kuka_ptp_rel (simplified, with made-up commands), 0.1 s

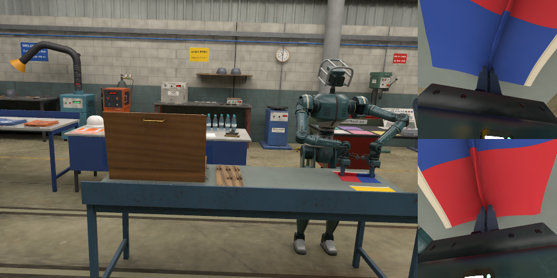R joints 48 14 -81 88 50 -86 -16, 382 -5 4, -1 0 -100, 100 -4 -1, 2. L joints 79 39 -121 100 71 -55 -24, 397 193 4, 1 0 -100, -100 5 -1, 3. Torso joints 484. Base. Camera 2493 -961 663, -98 0 -20, 0 100 3

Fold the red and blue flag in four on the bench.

R: PTP_REL {A1 0.15, A2 0.09, A3 0.12, A4 0.39, A5 0.13, A6 -0.33, A7 0.14}
R: GRIP(0.0)
L: PTP_REL {A1 0.34, A2 0.20, A3 0.10, A4 0.42, A5 0.16, A6 -0.31, A7 0.01}
L: GRIP(0.0)
